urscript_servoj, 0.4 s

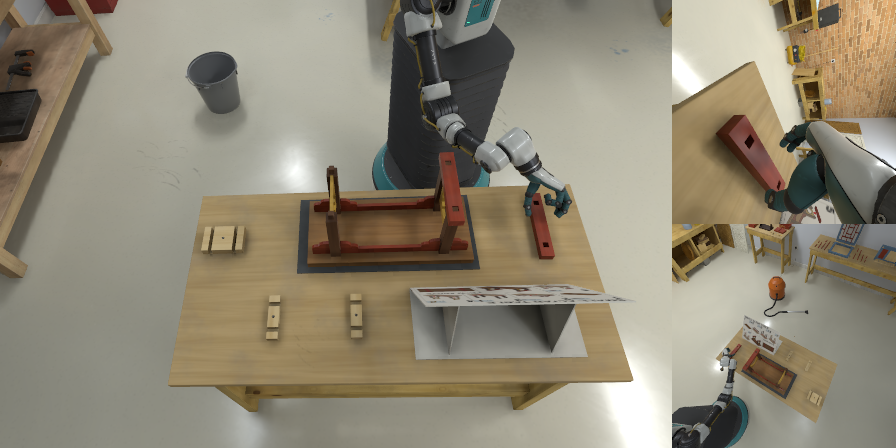R joints 44 4 76 -154 68 101, 689 -109 53, 56 -26 -79, 42 91 0, 64, tips 15 7 124, 24 86 125, 7 87 125, -10 41 66, -21 39 59. Torso joints 258. Base. Camera 1126 -850 1156, -50 15 -85, 38 92 -6
servoj([0.7700, 0.0774, 1.3321, -2.6816, 1.1861, 1.7613])
rq_move(84)
set_thumb([0.015, 0.007, 0.124])
set_index([0.024, 0.086, 0.125])
set_middle([0.007, 0.087, 0.125])
set_ring([-0.010, 0.041, 0.066])
set_little([-0.021, 0.039, 0.059])
set_torso([0.258])
set_base([0.000, 0.000, 0.0000])

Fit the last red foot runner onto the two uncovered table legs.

servoj([0.7618, 0.0803, 1.2586, -2.6622, 1.1134, 1.7207])
rq_move(157)
set_thumb([0.015, 0.021, 0.124])
set_index([0.024, 0.072, 0.125])
set_middle([0.007, 0.072, 0.125])
set_little([-0.021, 0.038, 0.059])
set_base([0.000, 0.000, 0.0001])
